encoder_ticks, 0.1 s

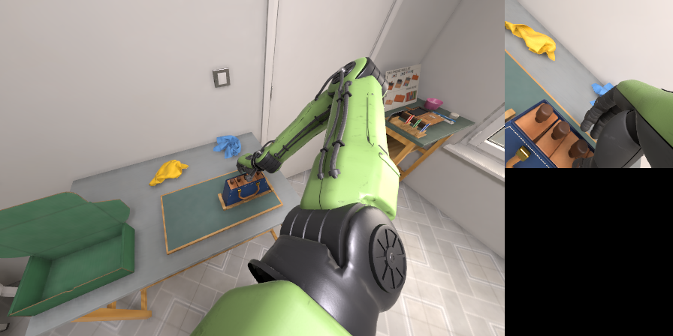R joints -51 110 121 -41 116, 431 -391 172, 9 -6 -99, 98 -18 10, 34, tips 15 22 124, 24 72 126, 6 71 126, -10 41 61. Torso joints 791. Base. Head -49 49. Camera 102 -59 744, 43 -50 -75, -75 -66 0
1465,3297,3426,1584,3372,34,15,22,124,24,72,126,6,71,126,-10,41,61,791,0,0,2048,1494,2602

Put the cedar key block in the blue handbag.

1508,3248,3475,1501,3312,36,15,21,124,24,72,126,6,73,125,-10,41,64,791,0,0,2048,1494,2602
